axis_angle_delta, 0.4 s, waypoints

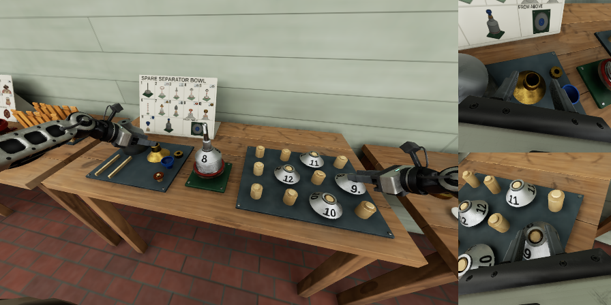R 566 -318 58, 62 45 -65, 59 -81 0, 37. L 544 458 91, 67 -35 -65, -46 -89 1, 60. Camera 123 20 444, 75 18 -63, 23 -97 0

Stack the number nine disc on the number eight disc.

right position: -0.5 1.9 5.0; rotation: 0.21 0.02 0.98 0.3; gripper: 2.8
left position: -0.1 -0.1 0.0; rotation: 0.54 0.07 -0.84 0.7
